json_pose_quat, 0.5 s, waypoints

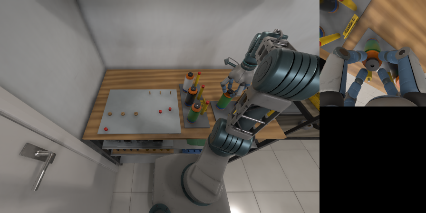R 496 -213 165, 0 -1 -100, -7 -100 1, 41, tips 0 -30 157, 30 0 157, 0 30 158, -30 0 157. Base. Head 2 55. Camera 12 166 686, 57 2 -82, 3 -100 0
{"arm": {"position": [0.496, -0.213, 0.165], "rotation": [0.003, 0.999, -0.037, -0.001], "gripper": 0.041, "thumb": [0.000, -0.030, 0.157], "index": [0.030, 0.000, 0.157], "middle": [0.000, 0.030, 0.158], "ring": [-0.030, 0.000, 0.157]}, "base": [0.000, 0.000, 0.000], "head": [0.034, 0.960]}

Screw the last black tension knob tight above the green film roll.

{"arm": {"rotation": [0.002, 0.875, 0.483, 0.000], "gripper": 0.042, "index": [0.031, 0.000, 0.157], "middle": [0.000, 0.030, 0.157], "ring": [-0.031, 0.000, 0.157]}}
